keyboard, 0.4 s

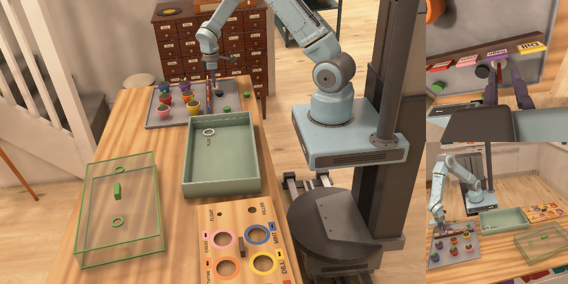R -75 691 1459, 0 100 0, -3 0 100, 22. Base. Camera 760, -6 57 82, 99 11 0

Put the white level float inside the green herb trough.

> x16
